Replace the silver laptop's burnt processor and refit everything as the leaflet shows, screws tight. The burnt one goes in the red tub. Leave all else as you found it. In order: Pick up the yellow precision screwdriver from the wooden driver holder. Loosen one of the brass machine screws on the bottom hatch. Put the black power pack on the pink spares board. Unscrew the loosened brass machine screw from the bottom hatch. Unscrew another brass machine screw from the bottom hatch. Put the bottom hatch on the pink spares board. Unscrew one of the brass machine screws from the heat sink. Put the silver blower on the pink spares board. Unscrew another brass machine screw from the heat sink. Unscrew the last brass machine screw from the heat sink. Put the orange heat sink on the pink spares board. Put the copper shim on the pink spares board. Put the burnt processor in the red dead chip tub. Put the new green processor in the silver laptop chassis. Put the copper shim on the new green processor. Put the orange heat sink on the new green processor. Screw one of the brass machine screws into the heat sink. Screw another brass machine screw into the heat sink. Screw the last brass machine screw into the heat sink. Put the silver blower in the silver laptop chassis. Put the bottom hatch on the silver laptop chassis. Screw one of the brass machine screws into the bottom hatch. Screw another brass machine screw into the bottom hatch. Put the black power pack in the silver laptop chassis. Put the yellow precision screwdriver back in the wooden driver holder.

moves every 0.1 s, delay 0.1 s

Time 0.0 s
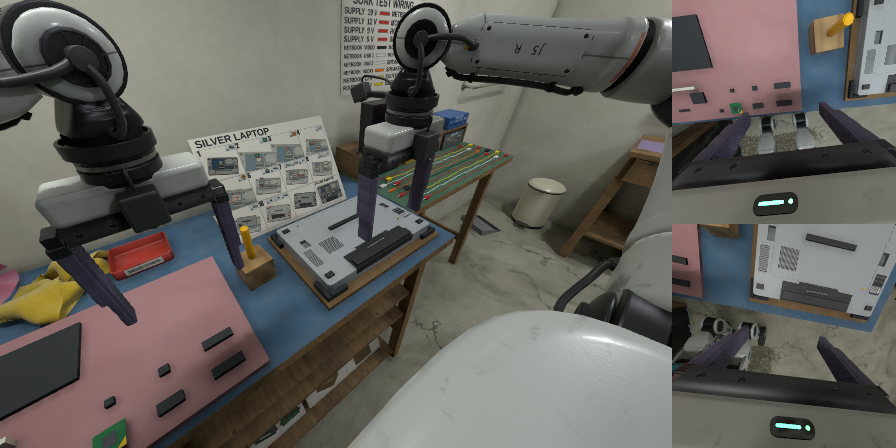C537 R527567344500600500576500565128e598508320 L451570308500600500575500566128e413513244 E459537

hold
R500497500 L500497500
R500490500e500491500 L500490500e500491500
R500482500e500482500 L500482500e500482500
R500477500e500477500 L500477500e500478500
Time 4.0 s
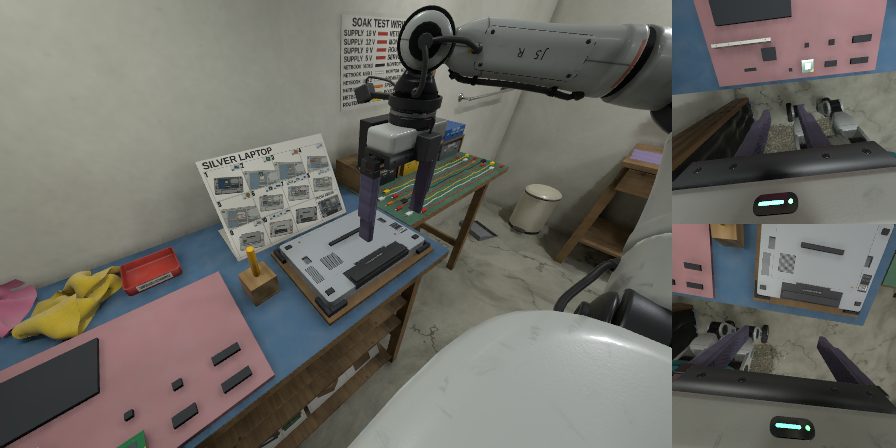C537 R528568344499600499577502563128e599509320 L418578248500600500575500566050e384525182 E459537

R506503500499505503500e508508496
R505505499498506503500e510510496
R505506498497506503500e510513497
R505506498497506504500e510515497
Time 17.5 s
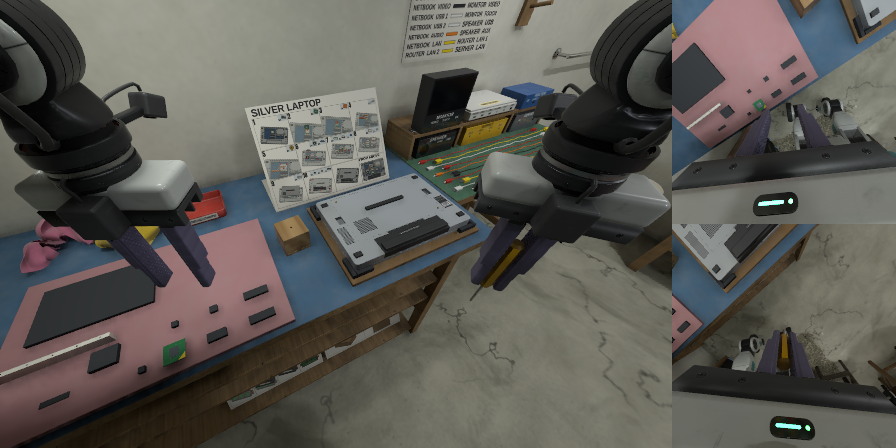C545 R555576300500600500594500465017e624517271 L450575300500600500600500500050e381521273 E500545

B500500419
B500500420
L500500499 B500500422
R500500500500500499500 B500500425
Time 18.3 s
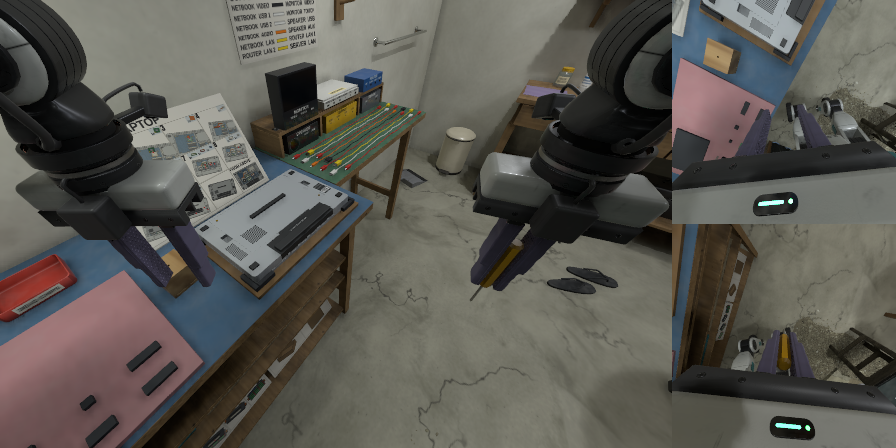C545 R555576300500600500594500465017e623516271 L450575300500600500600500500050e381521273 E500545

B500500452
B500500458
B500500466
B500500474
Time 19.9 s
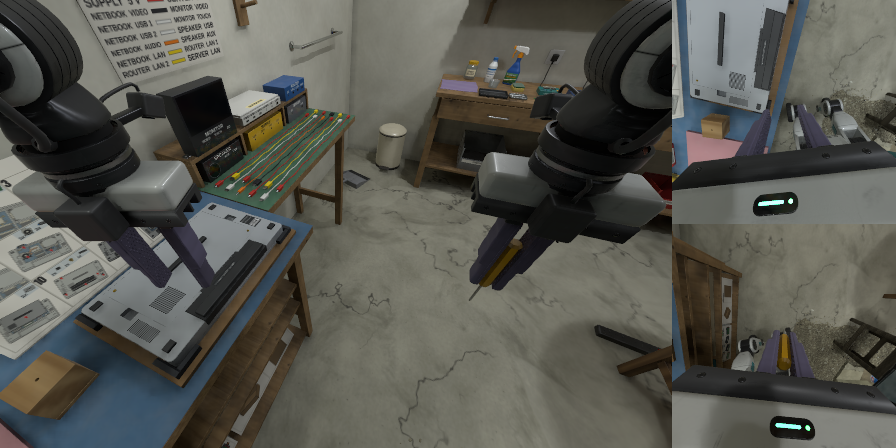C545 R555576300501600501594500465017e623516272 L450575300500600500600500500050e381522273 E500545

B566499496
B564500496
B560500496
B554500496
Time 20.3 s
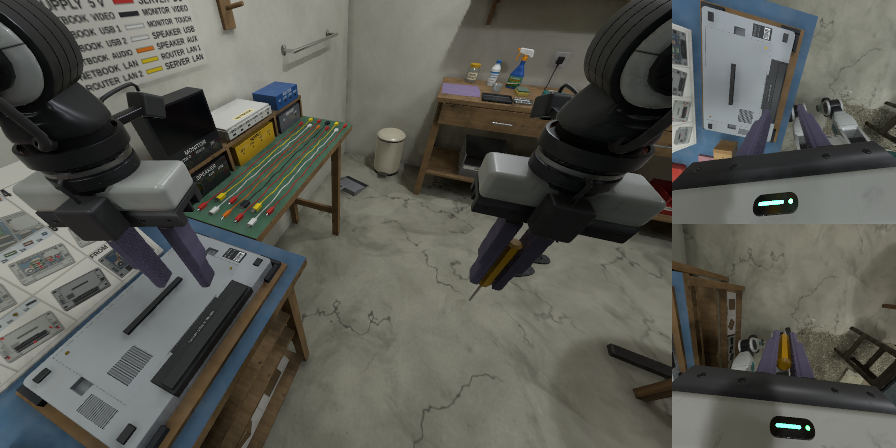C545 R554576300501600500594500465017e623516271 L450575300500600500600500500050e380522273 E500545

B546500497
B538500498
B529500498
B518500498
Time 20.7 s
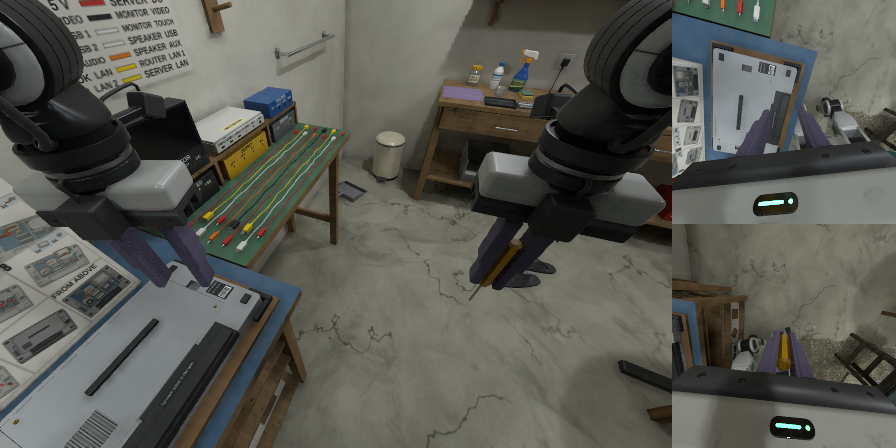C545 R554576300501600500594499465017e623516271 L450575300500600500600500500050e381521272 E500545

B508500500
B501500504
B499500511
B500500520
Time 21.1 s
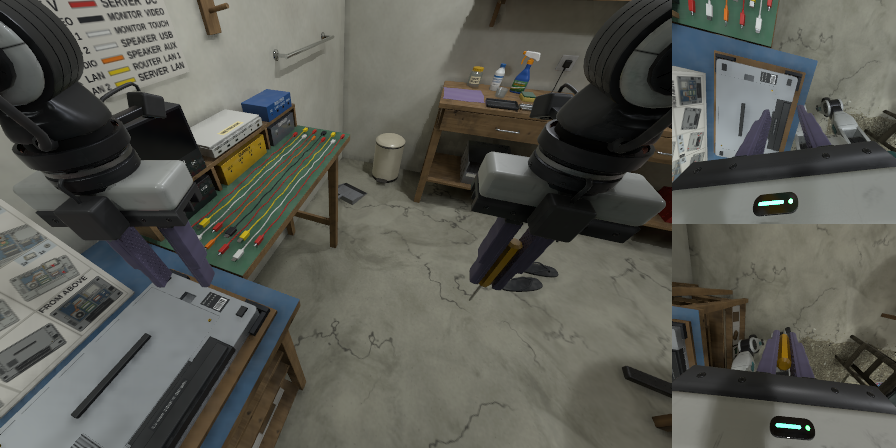C545 R554576300501600500594500465017e623516271 L450575300500600500600500500050e381522273 E500545

B501500529
B501500537
R499500500 L499500500 B500500545
B500500552
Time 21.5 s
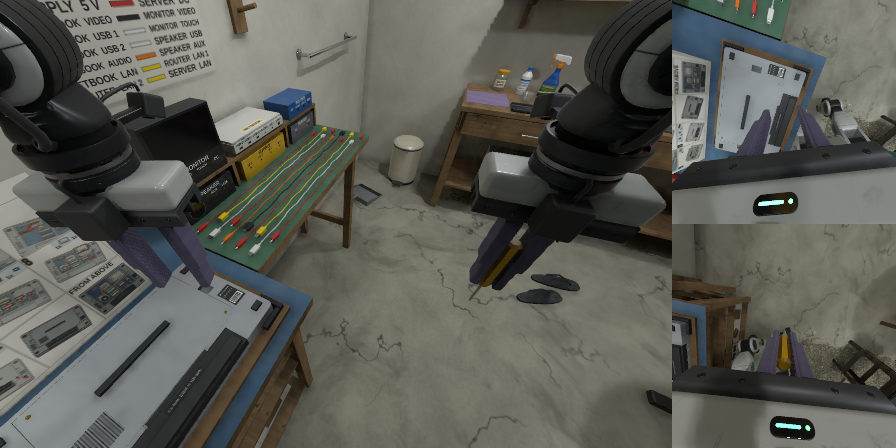C545 R554576300501600500594500465017e623516271 L450575300500600500600500500050e381522272 E500545

B500500558
B500500564
B500500569
L499500499 B500500573
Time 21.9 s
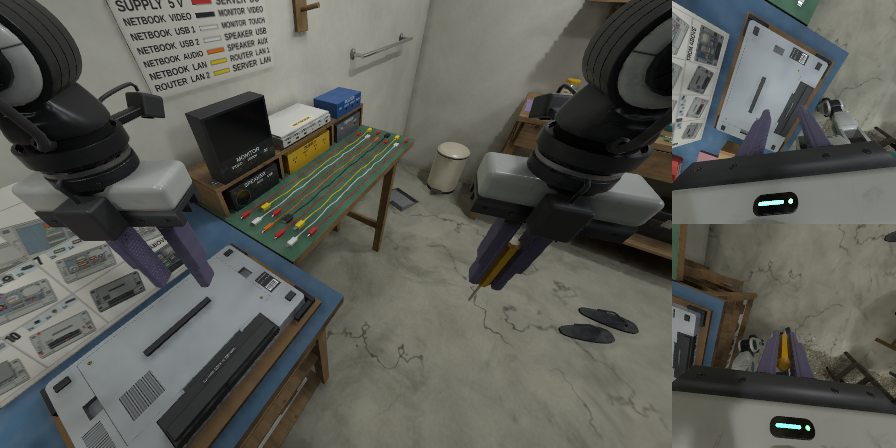C545 R554576300501600500594500465017e623516272 L449575300500600500600500500050e380522272 E500545

R499500500500499500500 B500500577
B500500579
B500500581
B500500581
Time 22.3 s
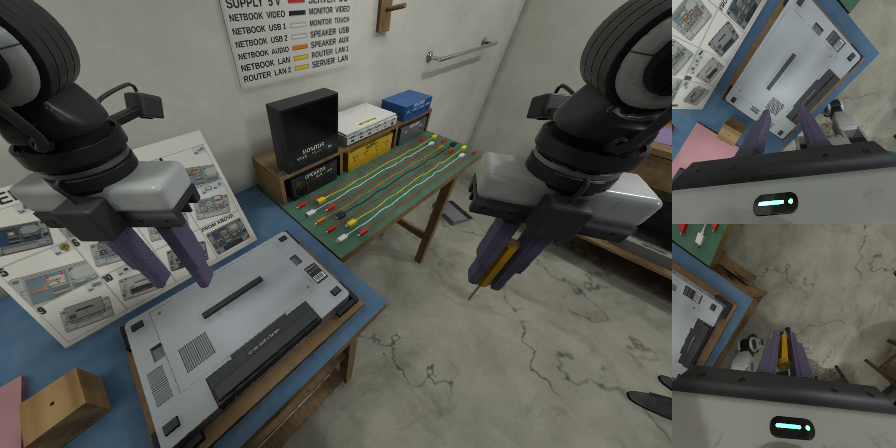C545 R554576300501600500594499466017e623516272 L449575300500600500600500500050e380522272 E500545

B500500581
B500500579
B500500577
B500500574
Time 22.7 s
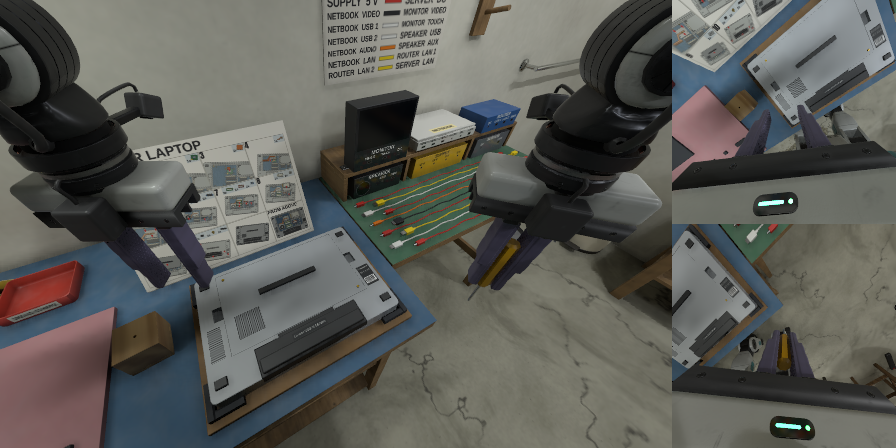C545 R554576300501600500594499466017e623516272 L449575300501600500600499500050e380522272 E500545

B500500570
B500500565
B500500559
R501499500 B500500553
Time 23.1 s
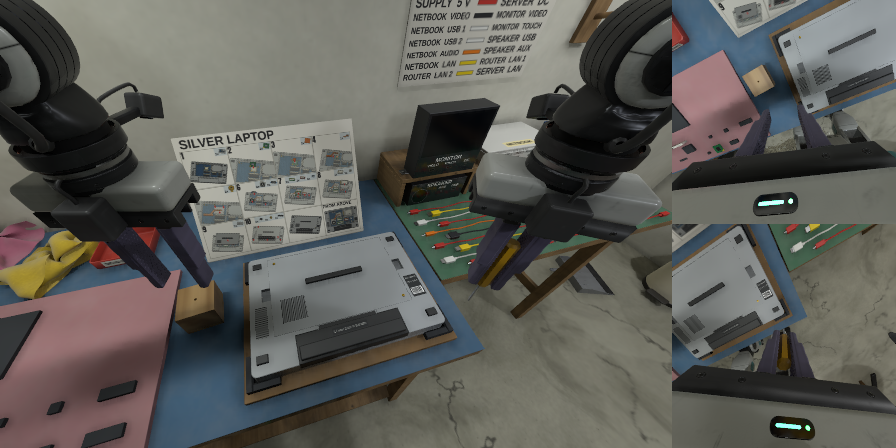C545 R554576300501600500594499466017e623516272 L449575300501600500600499500050e380522272 E500545

B500500546
L501500500 B500500538
B500500530
B500500522
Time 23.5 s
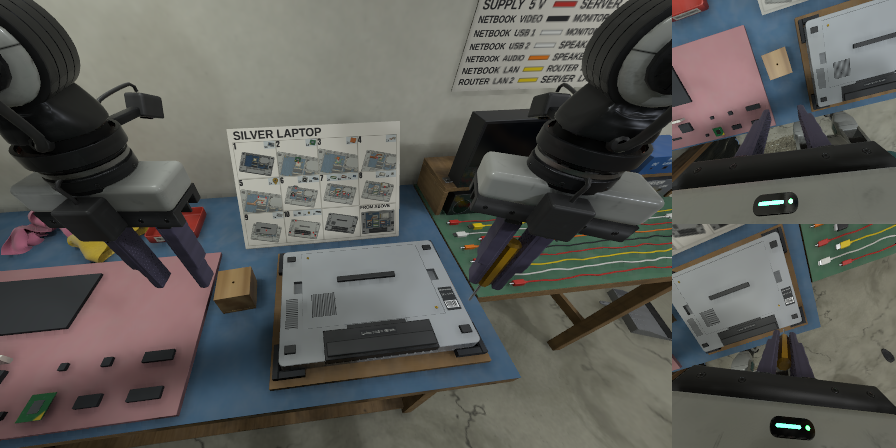C545 R554575300501600500594499466017e623516272 L449575300501600500600499500050e380522272 E500545

B500500513
R501500499500501501500 L501500501
hold
hold
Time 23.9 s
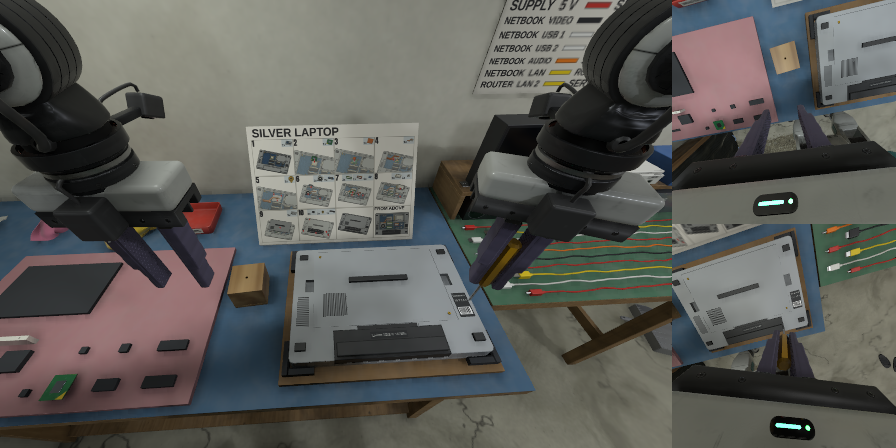C545 R555575300500600500594500465017e623516271 L450575300501600500600499500050e381522273 E500545

hold
L502501500500499500490
L514506498500492500500
L527512497500484500500
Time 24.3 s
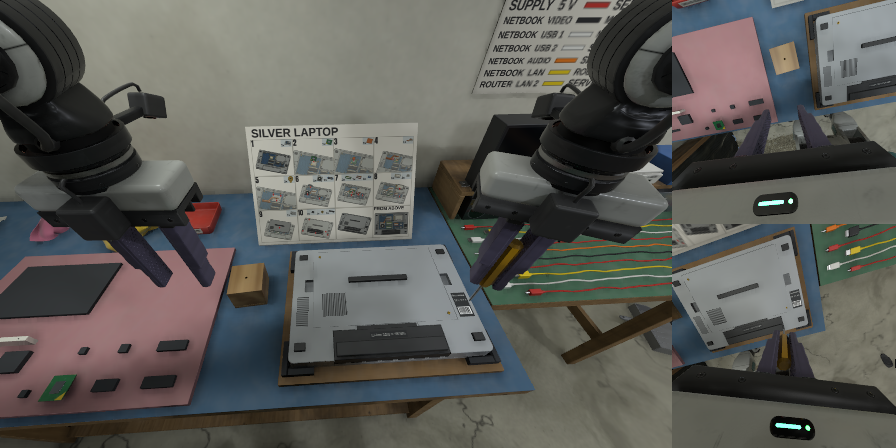C545 R555576300500600500594500465017e624517271 L450576300500600500600500501050e381522273 E500545

L540517496500476500500
L549521495500471500500
L552522494500469499500e542494533
L553522495500468499500e545493530
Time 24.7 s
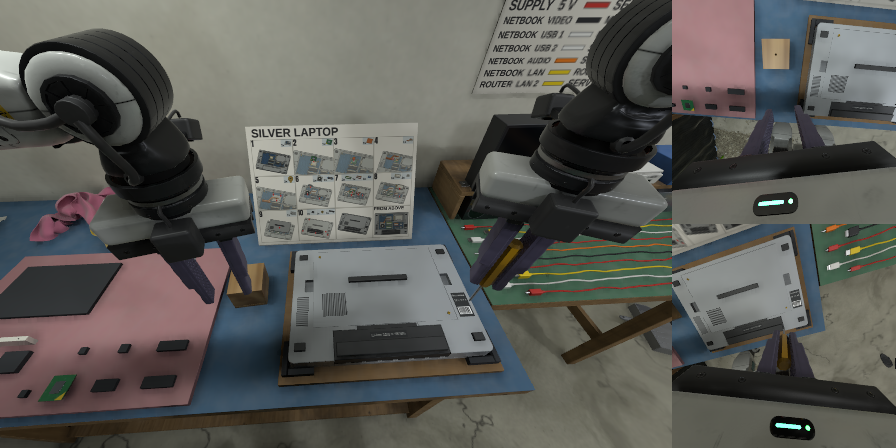C545 R555576300500600500594500465017e623517271 L463581299500600500596500528040e393520285 E500545

L554522495501468499500
L554523494501468499500
L553523494500468499500
L553523495500468499500
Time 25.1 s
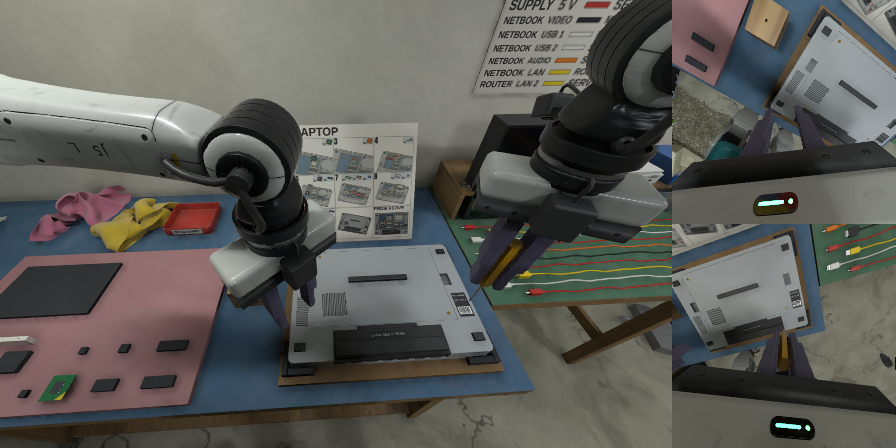C545 R555575300500600500594500465017e623517271 L489593296499600500568501574040e415518298 E500545

L554523495501468499500
L553522494501469498500
L547520495500472498500
L540517496500476499500e540507500
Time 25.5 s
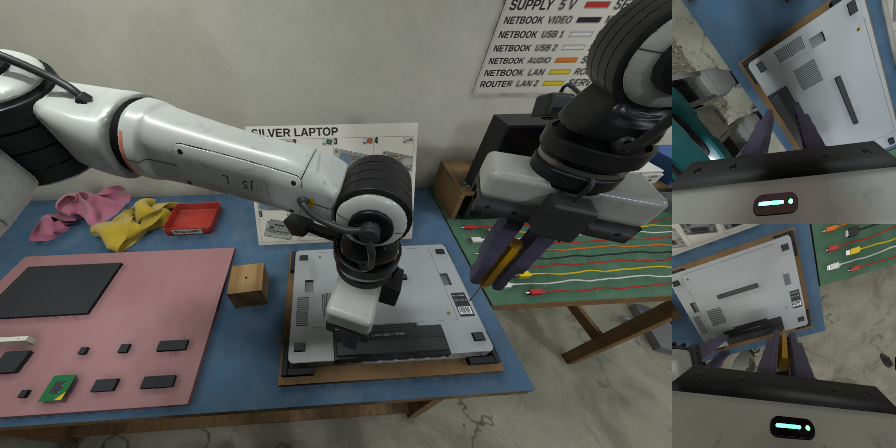C545 R555575300500600500594500465017e623517271 L509602293499600500532501595040e440521303 E500545

L532513498501481499500e531503498
R500500502500504500500 L524509498501486499500
R499500515500523500500 L512505499500492499500
R498500530500542500500
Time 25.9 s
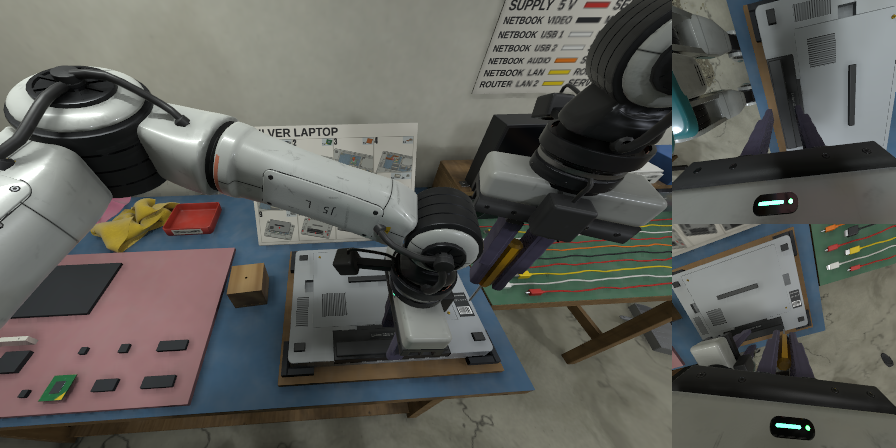C545 R555576301500600500593500463017e623517271 L526609292499600500497500600040e455524303 E500545

R497500538500551500500e486492514
R498501539501553500500e485491513
R498505530501554500500e489493509
R499509518501554500500
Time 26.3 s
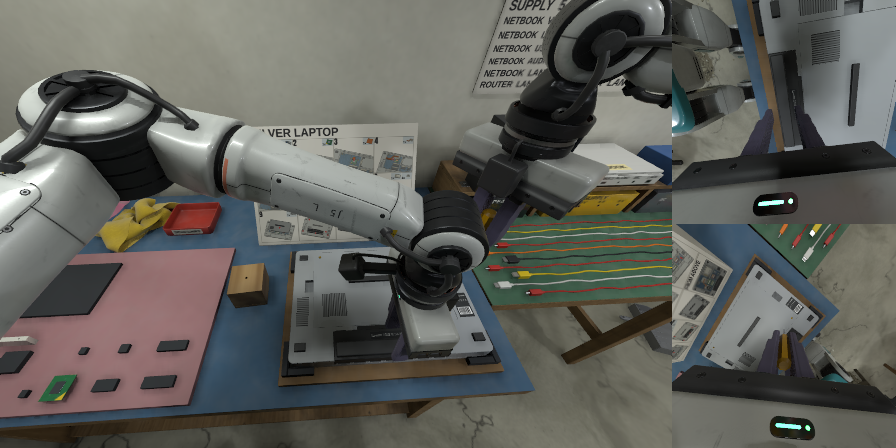C545 R554576315500600499546499411017e618514277 L527609291500600500494500600040e455524303 E500545

R500513509502553500500
R500518504501553500500
R500520501500554500500
R500521500500554500500e499500501
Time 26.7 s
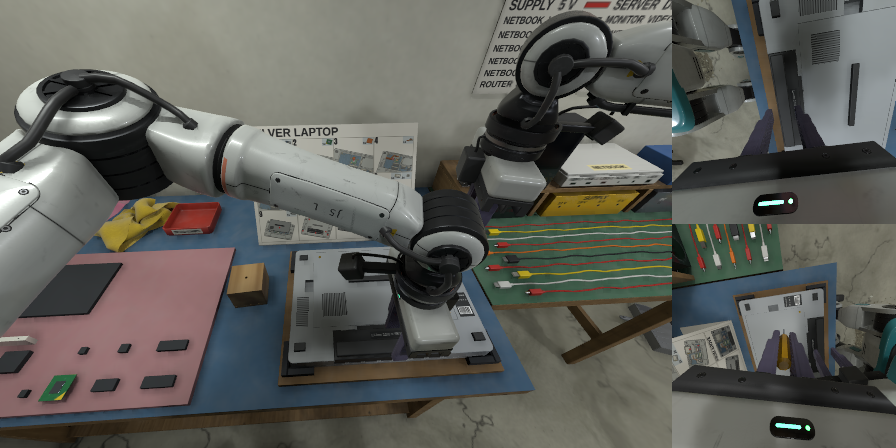C545 R553582321500600500467500406017e616514279 L527609292500600500494500600040e455524303 E500545

R500521500501553500500e499498500
R500520500501553500500
R500520500500554500500
R500521500500554500500
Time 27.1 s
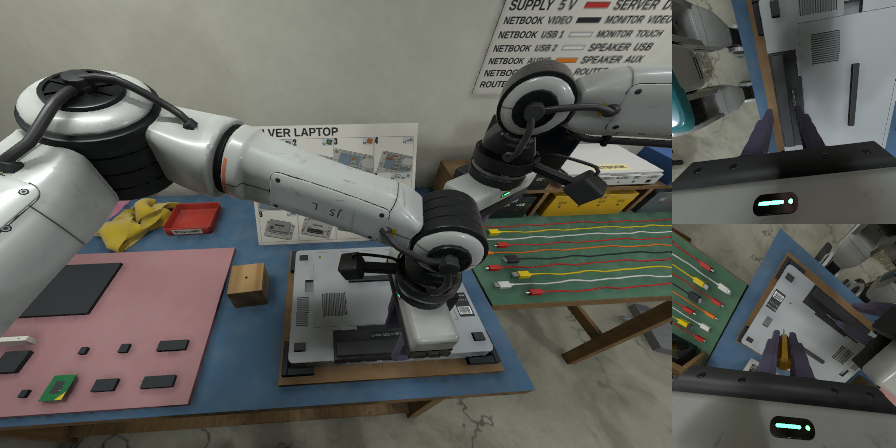C545 R553591321500600500409500459017e616514279 L527609292500600500494500600040e455524303 E500545

R500520500501554500500
R500518499501550500500e498500502
R500511500500531500500
R500503500500511500500
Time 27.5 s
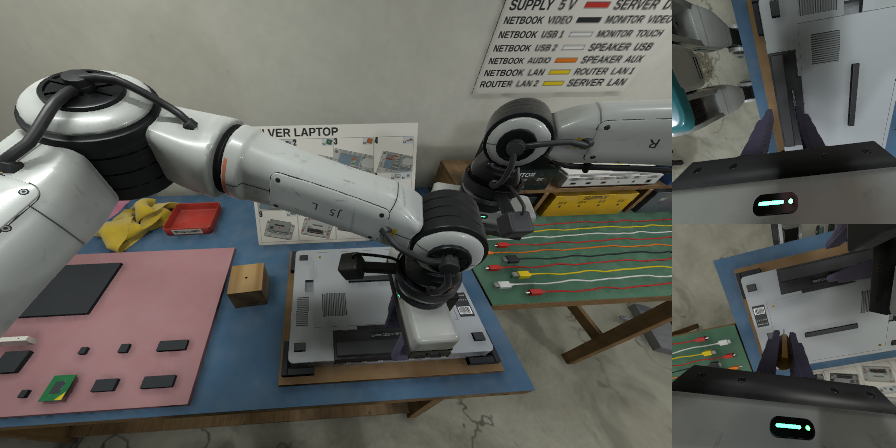C545 R553600320500600500407500536017e615516281 L527609292500600500494500600040e455524303 E500545

hold
hold
hold
hold
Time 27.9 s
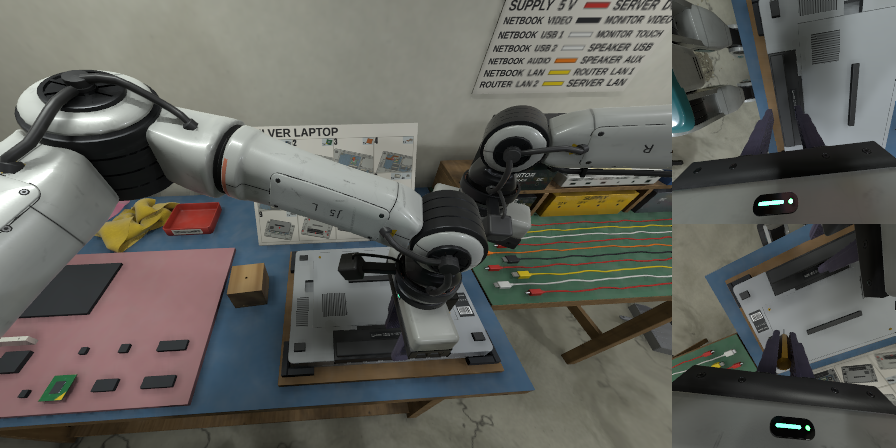C545 R553601320500600500411500545017e615515281 L527609292500600500494500600040e455524303 E500545

hold
R499504501 L500508500
R498509501 L499515500
R498510500 L499517501
R499507500 L500514500
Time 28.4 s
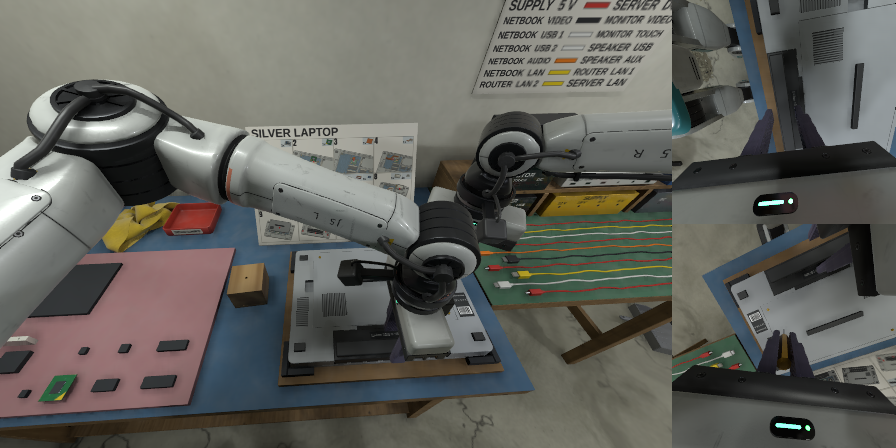C545 R553602321500600500411500545017e614516282 L527613292500600500494500600040e455526303 E500545

R500506500 L500510500
R500507500 L500507500
L500505500
hold
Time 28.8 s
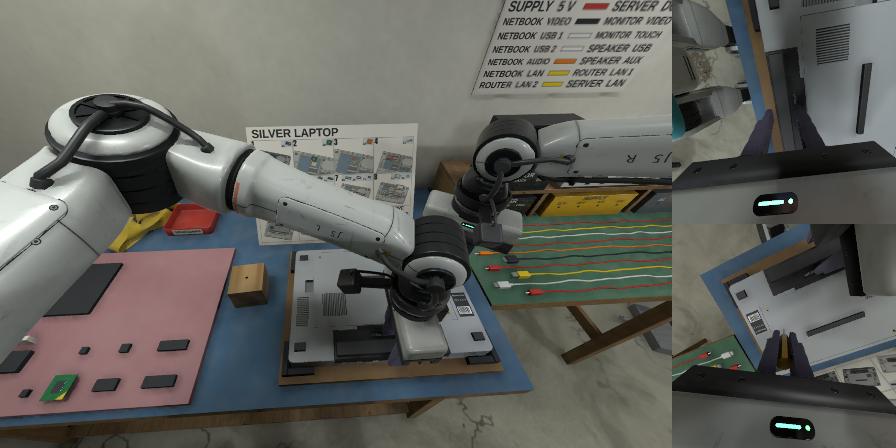C545 R553604321501600500411500545017e614517282 L527618292500600500494500600040e456529304 E500545

hold
L500499501500500500460
hold
hold
hold
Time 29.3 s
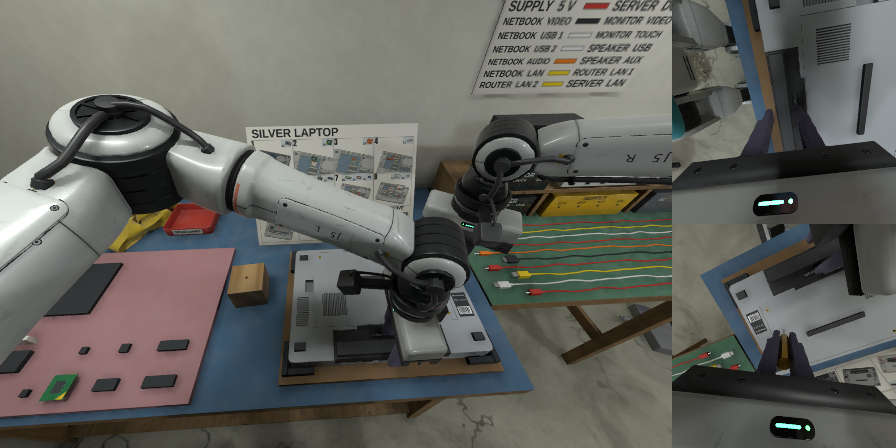C545 R553604321501600500411500545017e614517283 L527618292500600500494500600032e456529304 E500545

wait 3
L501499500
L501497500
L501495500
L501494500
L501492500
L501490500
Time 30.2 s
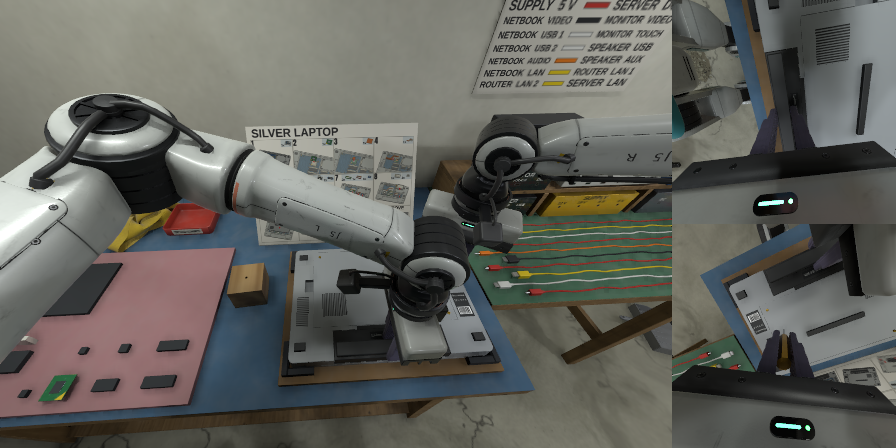C545 R553604321501600500411500545017e614517282 L527618292500600500494500600024e456529304 E500545

L501489500
L501489500
L501490500
L501494501
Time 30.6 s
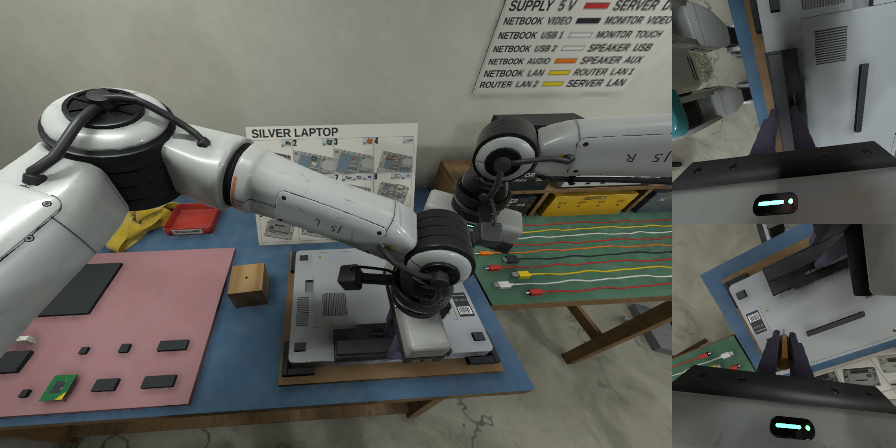C545 R553604321501600500411500545017e614517282 L527615292500600500494500600024e456528304 E500545

L500496501
hold
hold
hold
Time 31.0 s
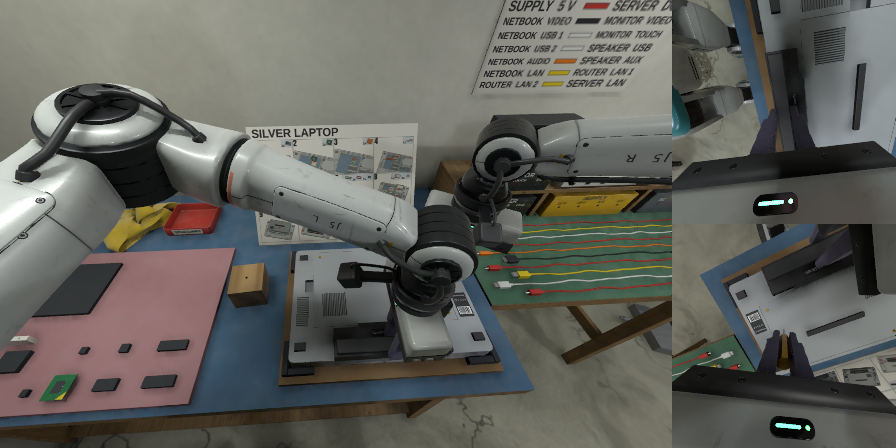C545 R553604321501600500411500545017e614517282 L527614292500600500494500600024e455527304 E500545

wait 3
L501490501
L500481501
L498479501
L495481503
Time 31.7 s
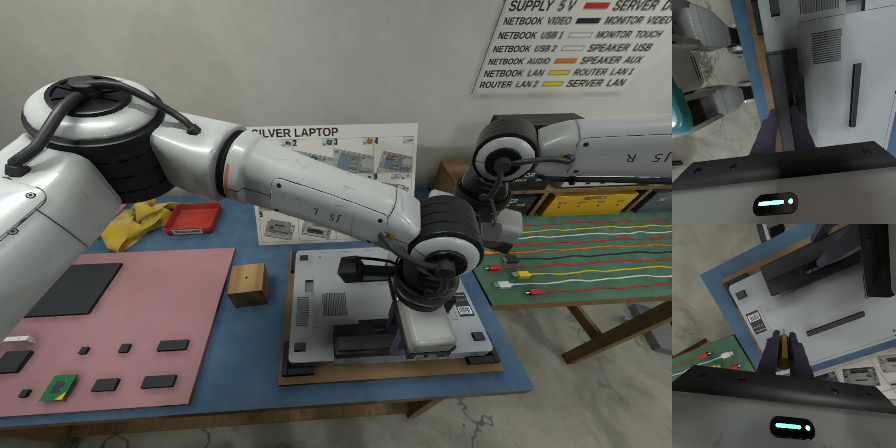C545 R553604321500600500411500545017e614517282 L527610292500600500494500600024e455525303 E500545

L486486506
R500506500 L475491510
R500499500 L461496516
R498491500500502500500 L449498521
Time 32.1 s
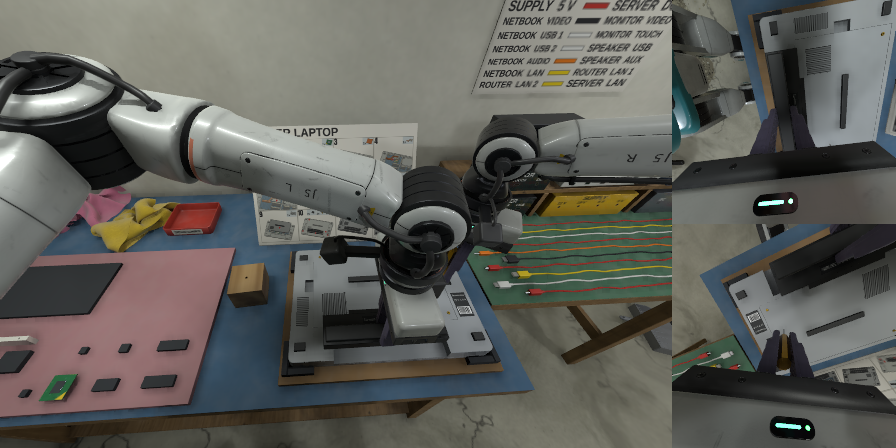C545 R553604321500600501411500545017e614517282 L521604294500600500494500600024e447522304 E500545

R488485504500512500500 L443499522
R476486508500524500500 L442499521
R460492514500529500500e463488524 L442500521e447499486
R446498520500529500500e450490530 L443500522e449499482
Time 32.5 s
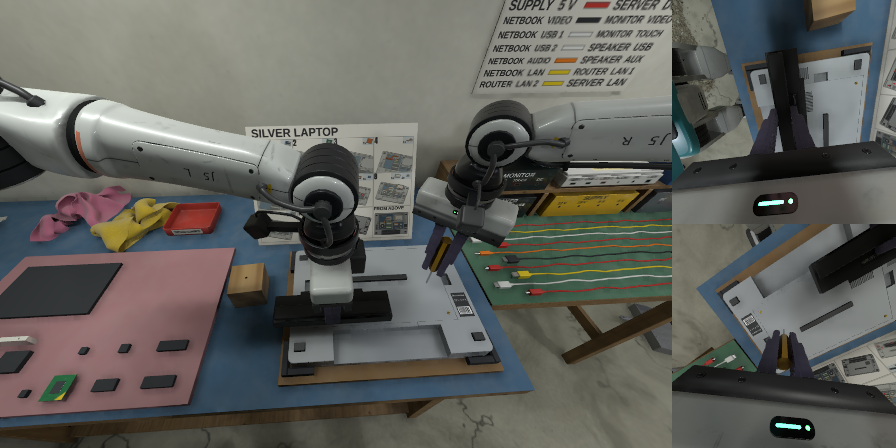C545 R548599323500600500421500561017e610514285 L497603303501600500494500600024e423522301 E500545

R439500522500529500500e443495530 L443499522e451501478
R438500522501530501500e442499525 L442499522e454503476
R439500522501530501500e441501520 L443499522e458504474
R440500522501530501500 L443499522e462506473
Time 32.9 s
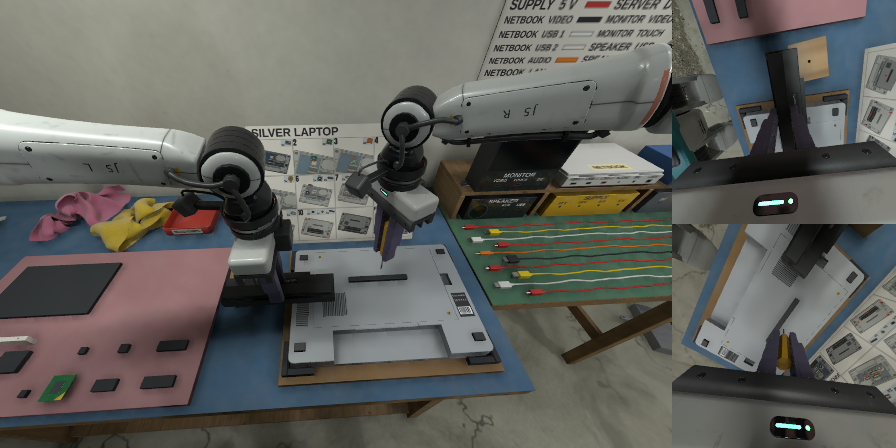C545 R523599331501600499455501589017e586511297 L472603313501600500494501600024e401522292 E500545

R444500521501530501500 L442499522e467507473
R451500518501529501500 L442499522e472506474
R464503513501529500500 L443499522e476504475
R478505509501528500500 L444499522e481503478
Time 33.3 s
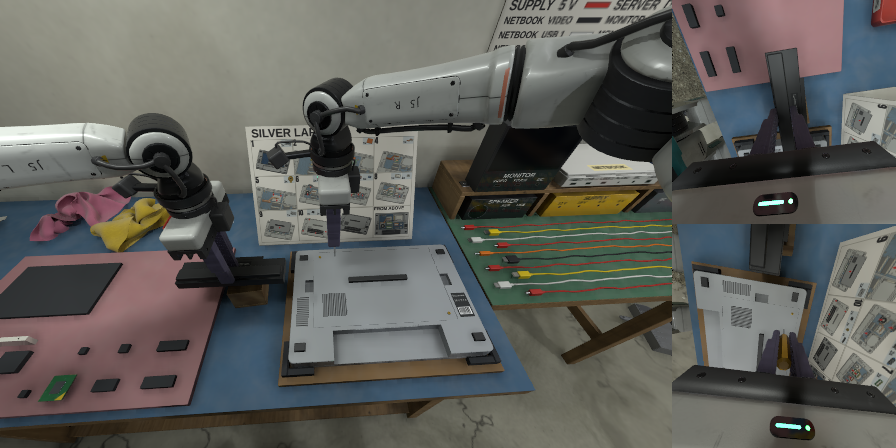C545 R498599340500600499498501600017e561514302 L447603322501600499494501600024e386526280 E500545

R490504505501517501500 L444499522
R498501502501506501500 L444499521
L450500519
L459502516
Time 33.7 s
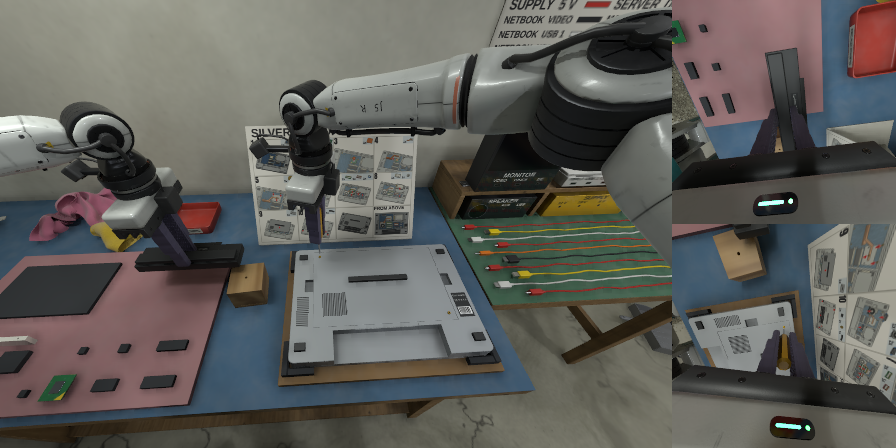C545 R492600342500600500525500597017e553516302 L422603332501600499494501600024e378528271 E500545

L472508511
L485514507
L493520503
L498522501
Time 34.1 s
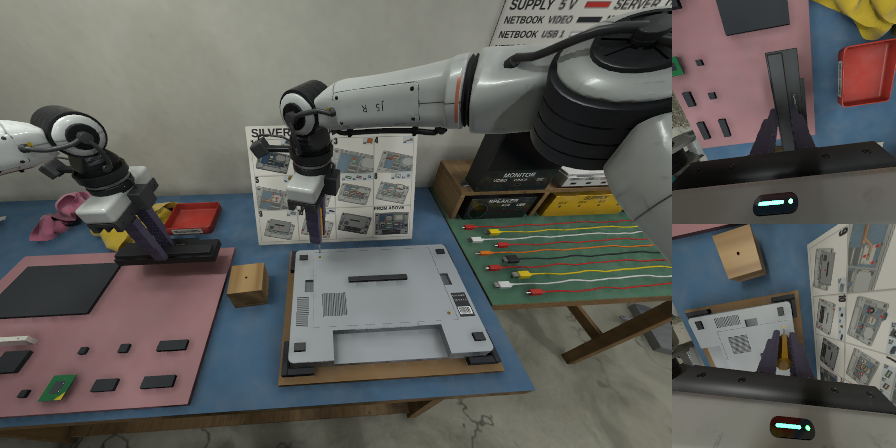C545 R492600342500600500525500597017e554516302 L408607337500600499494501600024e377530269 E500545

L500522500
L501519500e501504502
L501514500e501500501
R500500500 L501509500
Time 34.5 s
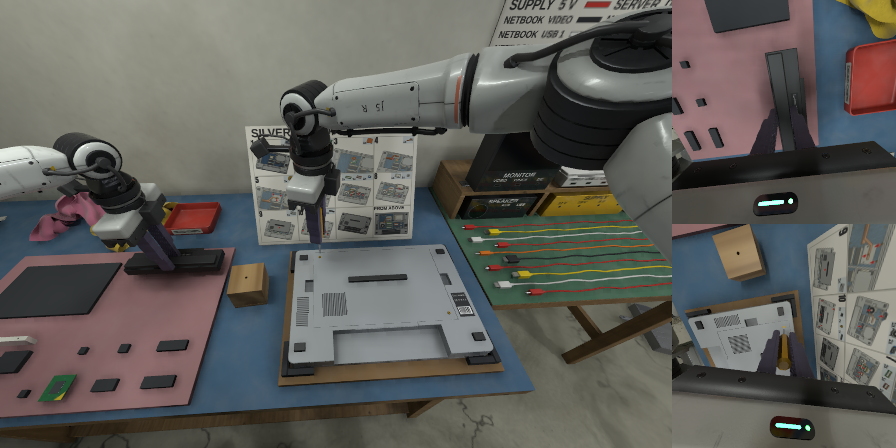C545 R492600342500600500525500597017e554516302 L408617337500600500494500600024e377533270 E500545

L500506500
L500505500
L500503500
hold
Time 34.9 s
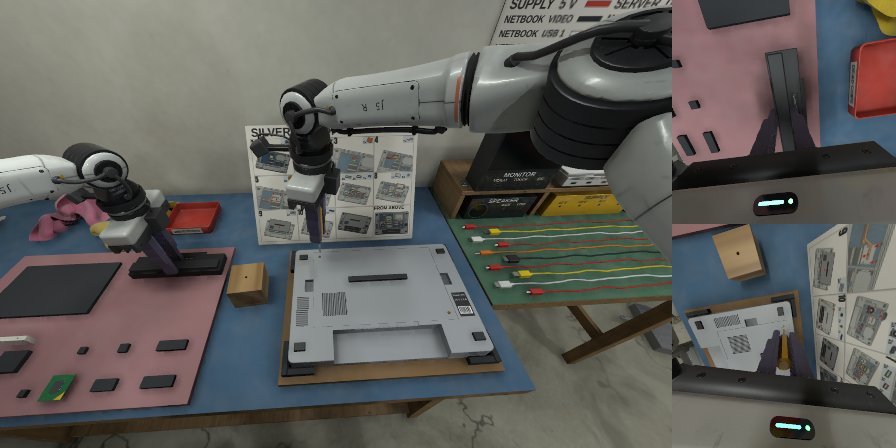C545 R492600343500600500525500597017e553516302 L408620337500600500494500600024e378533271 E500545

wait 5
L500499500
hold
hold
hold
L500500500500500500516
hold
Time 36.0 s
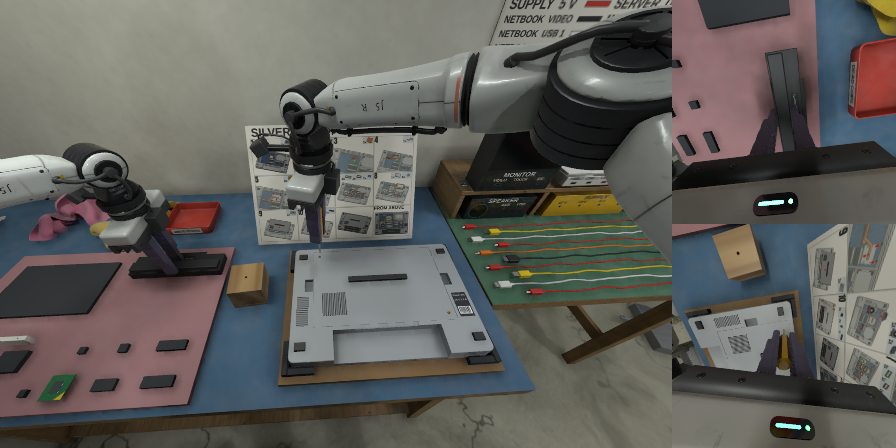C545 R492600343500600500525500597017e553516302 L408620337500600500494500600024e378533271 E500545

hold
hold
hold
hold
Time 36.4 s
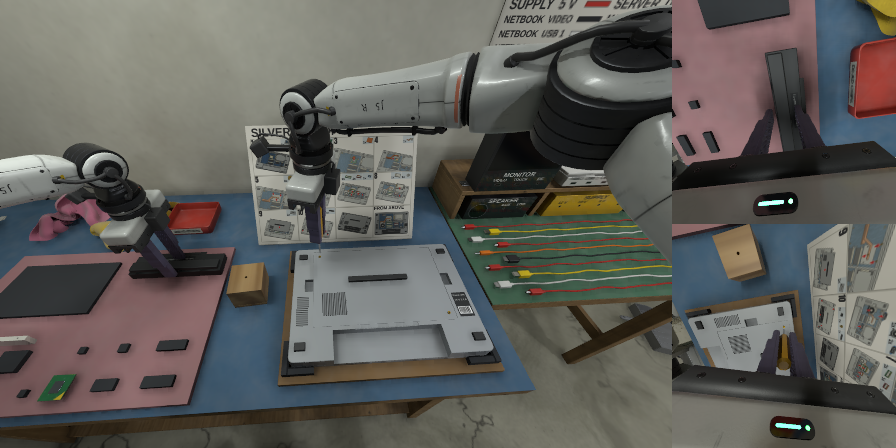C545 R492600343500600500525500597017e553516302 L408620337500600500494500600040e378533271 E500545

L500500500
L500497500
L501495500
L501493500
L500488499500500500488
L501478498
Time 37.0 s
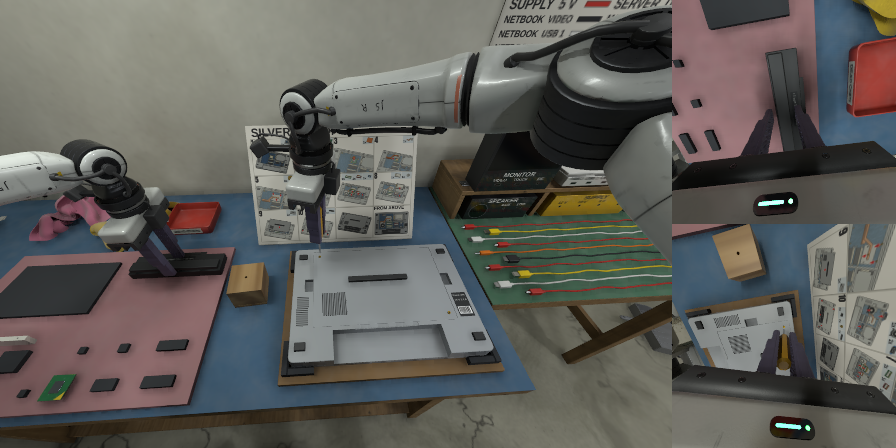C545 R492600343500600500525500597017e553516302 L408618337500600500494500600040e378533271 E500545

L507475491
L519483475
L528492462
L531496458500500500500
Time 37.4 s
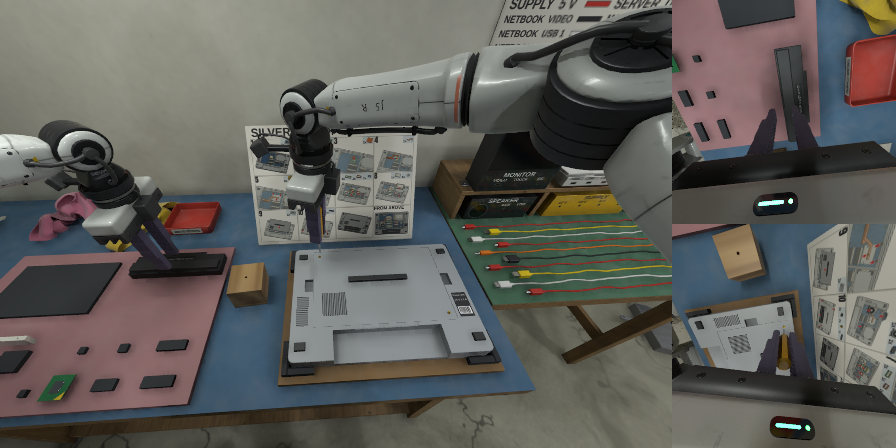C545 R492600343500600500525500597017e553516302 L412610332500600500494500600028e375530267 E500545

L528498461
L522500469
L515500479e499498497
L508500490e499496498
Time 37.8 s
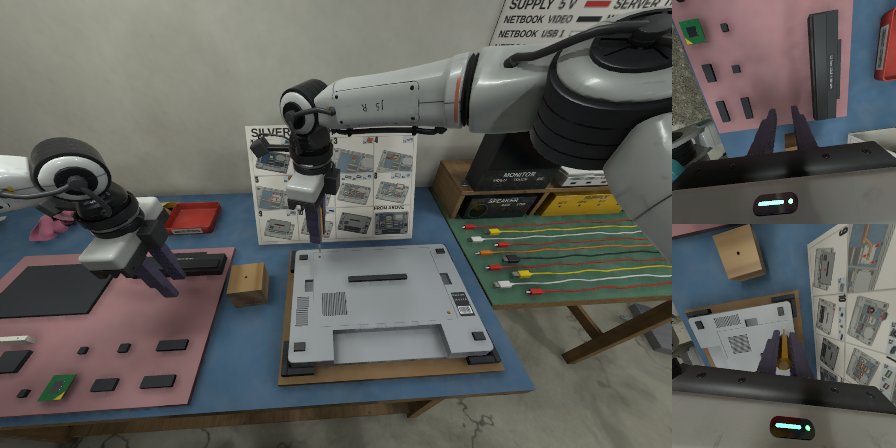C545 R492600343500600500525500597017e553516302 L424608316500600501494499600028e372531262 E500545

hold
hold
hold
hold
